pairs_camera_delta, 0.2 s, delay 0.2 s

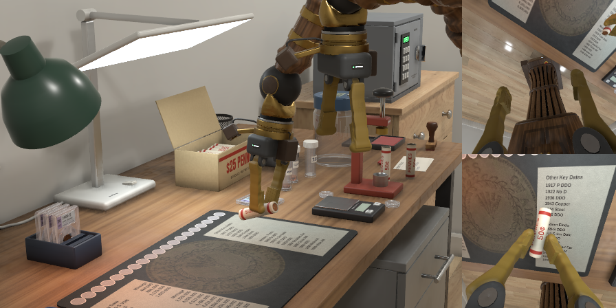R 58 87 1356, -13 98 16, 66 -4 75, 19. L 161 -27 1113, 2 97 25, -30 -23 93, 100. Camera 496, -2 -97 -25

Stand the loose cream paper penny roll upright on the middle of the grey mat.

R: position x=-20 y=-4 z=-24 rotation rx=-14.6 ry=+10.7 rz=-7.0 grip=-10 | L: position x=+0 y=+0 z=+0
